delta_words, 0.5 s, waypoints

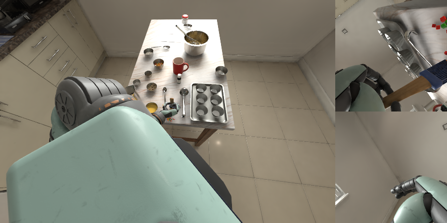R 337 20 269, -13 25 96, 99 8 11, 81, tips 13 -10 103, 18 89 104, 3 90 105. L 0 502 318, 10 18 98, -99 -3 10, 6, tips 15 -26 90, 15 -50 91, 5 -37 55. Head 52 60. Camera 1416, -4 89 46, 100 5 0

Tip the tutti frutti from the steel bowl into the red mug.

R down 1 away 1 tipaway 0 L away 1 tipaway 0 close 6t500496499i500503499m500500500 E500500
